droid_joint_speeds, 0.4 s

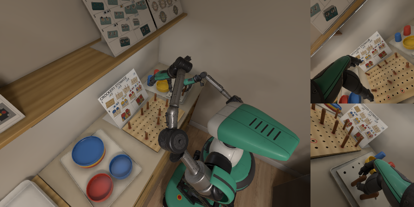R joints 2 66 24 92 93 -72 -38, 478 -482 967, 12 8 -99, 86 50 14, 22, tips 15 29 124, 23 65 125, 6 66 125, -10 40 66, -21 39 60. L joints 137 5 -80 64 -91 101 -121, 485 -59 1326, 0 0 -100, -100 0 0, 96, tips 15 12 123, 21 -106 124, 4 -106 125, -13 -107 122, -28 -104 102. Torso joints 247. Base. Camera 190 495 1895, 34 -56 -75, -83 -55 4

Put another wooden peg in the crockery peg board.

[0.00, -0.01, 0.00, 0.00, 0.00, 0.00, 0.00, 0.80, -0.002, -0.010, 0.003, 0.000, 0.004, 0.003, 0.000, 0.002, 0.003, 0.000, 0.002, -0.001, -0.001, 0.000, 0.002, 0.00, 0.00, 0.00, -0.01, 0.00, 0.00, 0.00, 0.00, 0.000, 0.000, 0.000, 0.000, 0.000, 0.000, 0.000, 0.000, 0.000, 0.000, 0.000, 0.000, 0.000, 0.000, 0.000, 0.000, 0.000, 0.000, 0.000]
